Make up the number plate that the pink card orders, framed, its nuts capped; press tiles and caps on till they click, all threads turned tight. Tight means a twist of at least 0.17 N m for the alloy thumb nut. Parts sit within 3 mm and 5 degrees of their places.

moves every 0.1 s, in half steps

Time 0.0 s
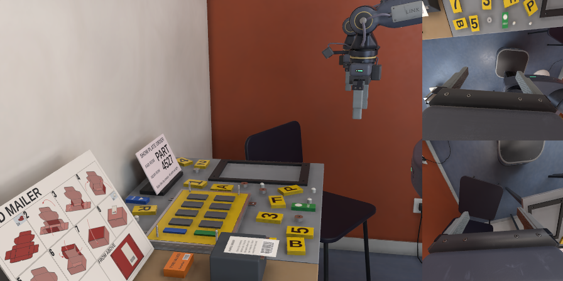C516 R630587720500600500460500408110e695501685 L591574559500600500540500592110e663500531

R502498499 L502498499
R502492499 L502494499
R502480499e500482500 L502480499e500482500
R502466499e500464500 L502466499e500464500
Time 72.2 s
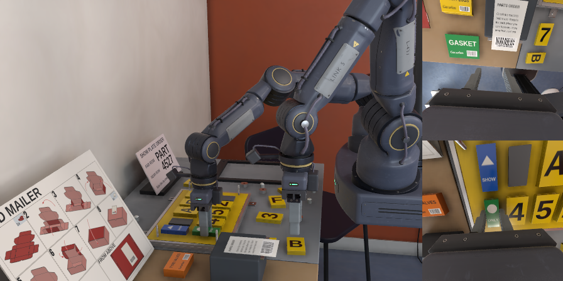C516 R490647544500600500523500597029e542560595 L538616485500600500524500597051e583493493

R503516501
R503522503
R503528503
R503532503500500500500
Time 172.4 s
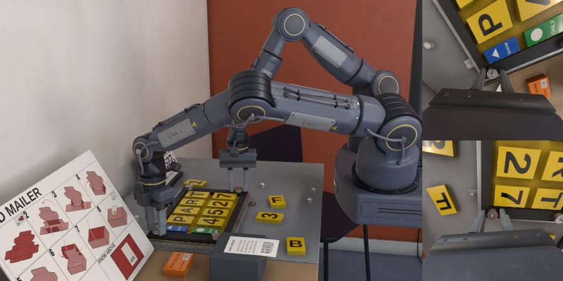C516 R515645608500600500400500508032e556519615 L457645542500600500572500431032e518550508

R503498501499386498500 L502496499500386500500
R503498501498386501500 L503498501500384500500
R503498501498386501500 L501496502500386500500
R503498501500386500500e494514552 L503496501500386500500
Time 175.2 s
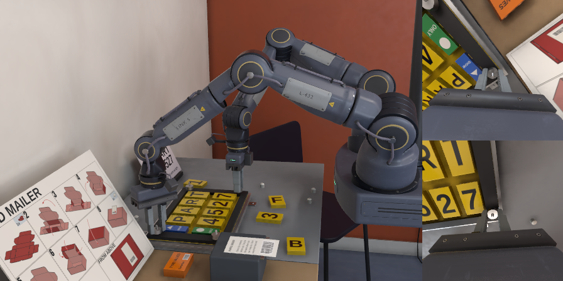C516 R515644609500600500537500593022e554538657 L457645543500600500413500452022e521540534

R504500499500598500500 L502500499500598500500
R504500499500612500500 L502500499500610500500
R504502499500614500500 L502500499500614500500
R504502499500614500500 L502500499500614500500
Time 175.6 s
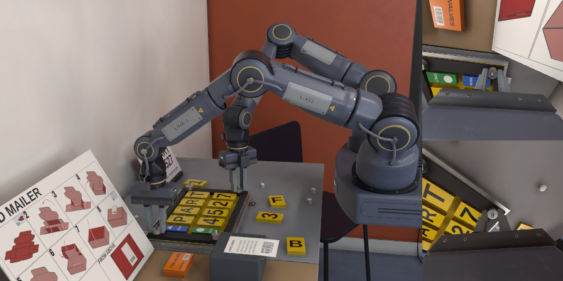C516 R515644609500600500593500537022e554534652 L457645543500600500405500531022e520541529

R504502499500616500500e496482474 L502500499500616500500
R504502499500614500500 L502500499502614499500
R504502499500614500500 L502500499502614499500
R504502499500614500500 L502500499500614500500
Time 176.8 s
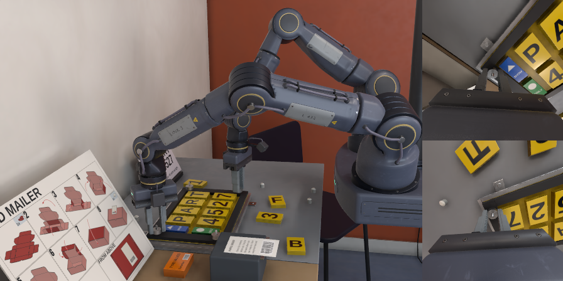C516 R515645609500600500442500418022e554521629 L457645543500600500596500527022e518547513

R504502499500614500500 L502500499500614500500
R504502499500614500500e500498461 L502500499500614500500
R504502499500614500500 L502500499500614500500
R504502499500612500500 L502500499500612500500
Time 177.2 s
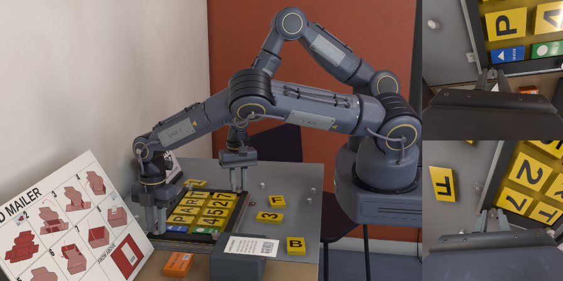C516 R515645609500600500401500488022e555520620 L457645543500600500584500446022e518549509

R502502499500610500500 L502500499500612500500
R502502499500594500500 L502500499500596500500
R502502499500572500500 L502500499500572500500
R502502499500554500500 L502500499500552500500
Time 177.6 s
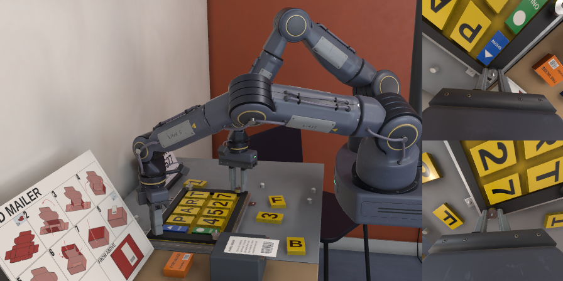C516 R515645609500600500414500551022e556519611 L457645543500600500535500406022e518551507

R502502499500534500500 L502500499500534500500
R502502499500516500500 L502500499500516500500
hold
R502502499500500500500
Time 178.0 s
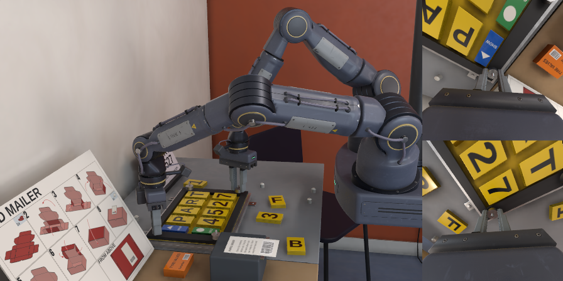C516 R515645609500600500420500560022e556519609 L457645543500600499524499403022e518552507

hold
R502502499500498500510 L502500499501498502510
R502502499500494500500 L502500499501496502500
R502502499500488500500 L502500499500490500500
R502500499500474500500 L502500499500474500500e498506501
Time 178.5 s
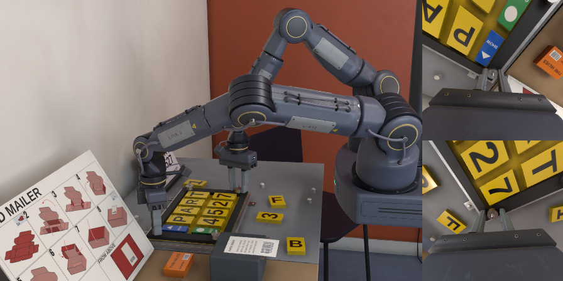C516 R515645608500600500418500557032e556520610 L457645543500600500527500404026e518552506

R502496499500456500500 L502498499500454500500
R503496501500426500500 L503496501500426500500
R503498503500400500500 L503496503500400500500
R503498501500386500500 L503496503500386500500
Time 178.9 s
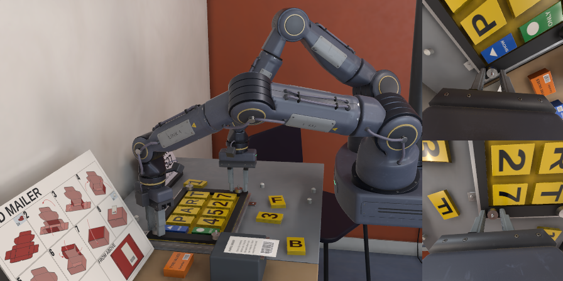C516 R515645608500600500400500508032e556519615 L457645542500600500572500430032e518550508

R503498501500386500500e494508556 L503496501500384500500
R503498501500382500500 L501496502500382500500
R503498501498384501500 L503498503500384500500
R502498499499386498500 L503498501500384500500
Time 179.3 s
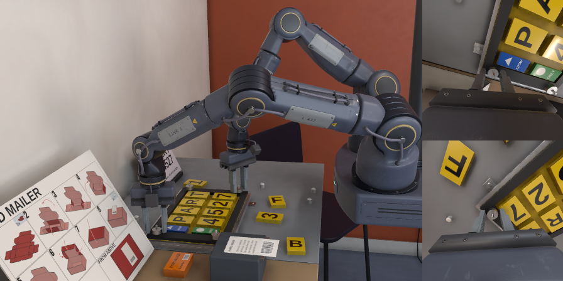C516 R515645608500600500422500437032e555521626 L457645543501600500600499499032e518547512

R503498501500386500500 L502498499500384500500e500494515
R503498501500386500500 L502498499500384500500
R503500501500384500500 L503498501500384500500
R502500499500384500500 L503498501500384500500
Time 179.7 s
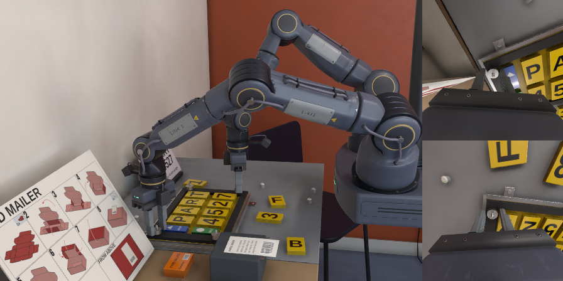C516 R515644608500600500508500400032e554523635 L457645543500600501557499582032e519545515

R502500499500384500500 L503496501500384500500
R503498501500384500500 L502498499500384500500
R503498501500386500500 L500498500500386500500
R502500499500386500500 L503498501500386500500
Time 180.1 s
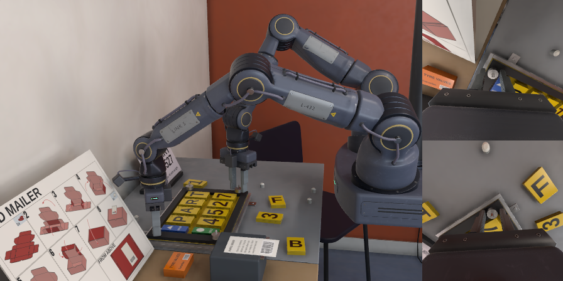C516 R515644608500600500581500441032e554527644 L457645543500600501475499597032e519542521

R502500499500382500500 L503498501500382500500e501498523
R503498501500384500500 L503498501500384500500
R503498501500384500500e499530537 L502498499500384500500
R502500499500386500500 L503498501500386500500
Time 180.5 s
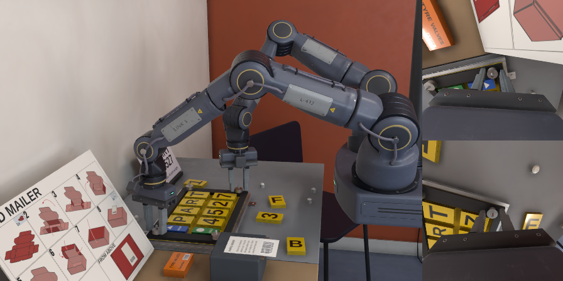C516 R515644608500600500597500524032e554533651 L457645543500600500410500543032e520541526

R500500500500386500500 L502498499500384500500
R500498500500386500500 L502498499500384500500
R502498499500388500500 L502498499500390500500
R502500499498406501500 L503498501500408500500
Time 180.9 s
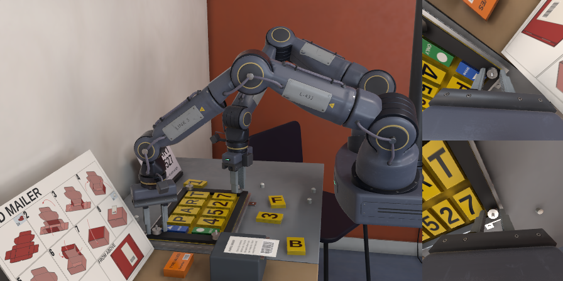C516 R514644608500600500547500588032e554537656 L457645543500600500408500461032e521540533

R503500501500432500468 L503498501500432500468
R503500501500462500500 L502498499500460500500
R502498499500480500500 L502498499500480500500
R502500499500494500500 L502500499500496500500
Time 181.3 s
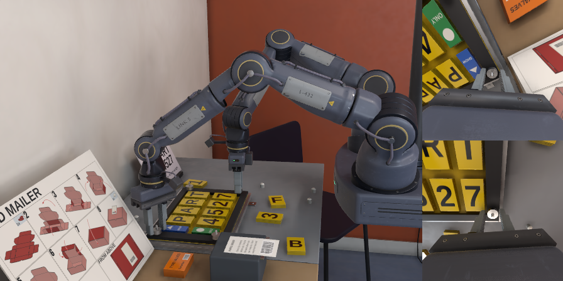C516 R515645608500600500513500599032e554539658 L457645543500600500427500431025e521540535

R502500499500508500500 L502500499498508501500
R502500499500526500500e498504501 L502500499500524500500
R502500499500544500500 L502500499500544500500
R502500499500574500500 L502500499501576502500
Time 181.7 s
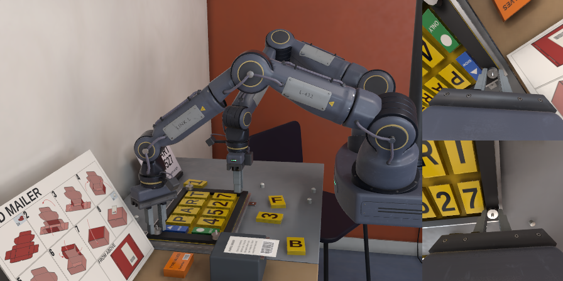C516 R515644609500600500531500595024e554539658 L457645543500600500416500445024e521540534

R502500499500602500500 L502500499501604502500
R502500499500616500500 L502500499500614500500e493508466
R502500499500620500500 L502500499500620500500
R502500499501616502500 L502500499500616500500
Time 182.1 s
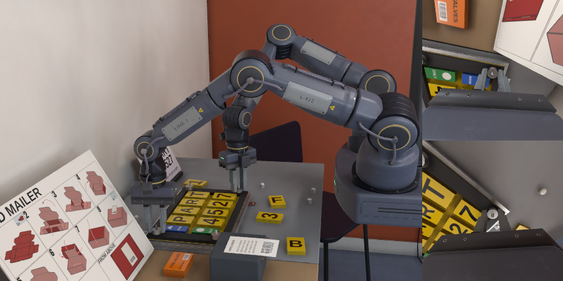C516 R515645609500600500585500553024e554534653 L457645543500600500401500513024e520541528

R502500499501620502500e498482473 L502500499500618500500
R504500499500618500500 L502500499500616500500
R504500499500616500500 L502500499500618500500
R504500499500618500500 L502500499502620499500
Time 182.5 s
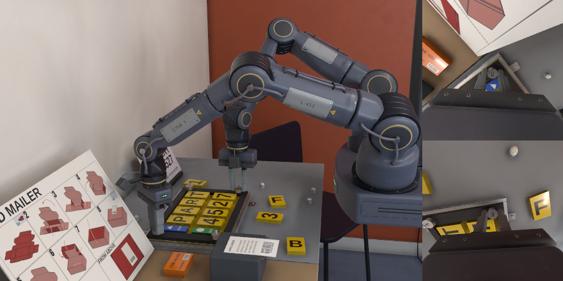C516 R515645609500600500591500458024e554529646 L457645543500600500456500590024e519542522

R504500499500620500500 L502500499500620500500
R504500499500618500500 L502500499500618500500
R504502499500620500500 L502500499500620500500
R504502499500618500500 L502500499500618500500
